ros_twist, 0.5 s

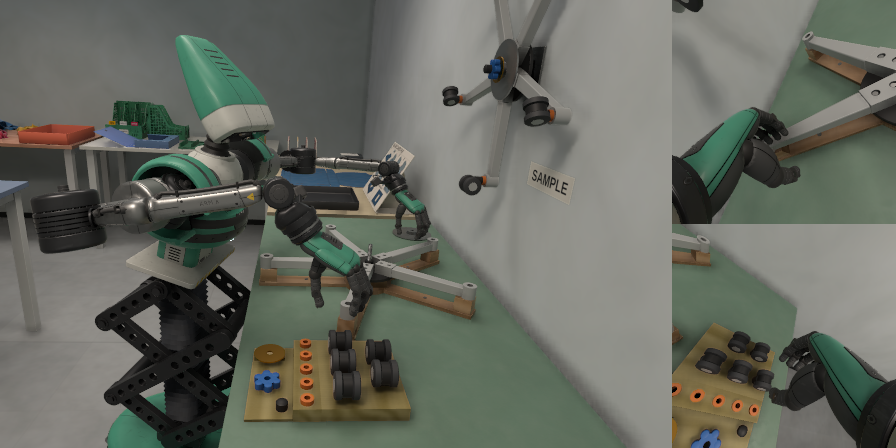R 478 -399 207, 1 0 -100, 99 10 1, 44, tips 15 17 124, 21 76 126, 4 76 125, -13 77 122, -27 79 109. L 593 326 106, 2 -1 -100, -87 48 -2, 52, tips 15 -13 125, 21 -80 126, 4 -81 125, -13 -80 121, -28 -83 109. Base. Camera 583 -1126 590, -15 94 -31, 98 18 6

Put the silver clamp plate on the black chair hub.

right_twist: {linear: {x: 0.000, y: 0.000, z: 0.000}, angular: {x: 0.00, y: 0.00, z: 0.00}}
right_gripper: {position: 0.044}
right_thumb: {thumb_x: 0.000, thumb_y: 0.000, thumb_z: 0.000}
right_index: {index_x: 0.000, index_y: 0.000, index_z: 0.000}
right_middle: {middle_x: 0.000, middle_y: 0.000, middle_z: 0.000}
right_ring: {ring_x: 0.000, ring_y: 0.000, ring_z: 0.000}
right_little: {little_x: 0.000, little_y: 0.000, little_z: 0.000}
left_twist: {linear: {x: 0.010, y: 0.216, z: -0.013}, angular: {x: -0.01, y: 0.01, z: 0.74}}
left_gripper: {position: 0.053}
left_thumb: {thumb_x: 0.000, thumb_y: 0.000, thumb_z: 0.000}
left_index: {index_x: 0.000, index_y: 0.000, index_z: 0.000}
left_middle: {middle_x: 0.000, middle_y: 0.000, middle_z: 0.000}
left_ring: {ring_x: 0.000, ring_y: 0.000, ring_z: 0.000}
left_little: {little_x: 0.000, little_y: 0.000, little_z: 0.000}
cmd_vel: {linear: {x: 0.000, y: 0.000}, angular: {z: 0.000}}
